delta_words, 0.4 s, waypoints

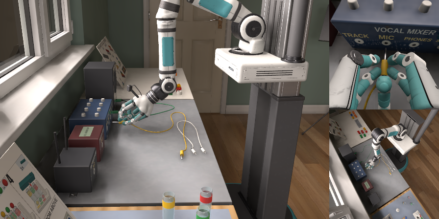R -170 571 1399, -75 65 -9, 45 62 64, 24, tips 0 -26 147, 23 -8 147, 9 9 145, 12 -17 93, -12 -5 145. Base. Camera 1357, 0 35 94, 100 -1 0

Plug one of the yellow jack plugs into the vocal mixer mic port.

R left 4 up 1 near 1 tipright 1 close 15t500500500i500500500m490491492r500500500l510506494 B500500500
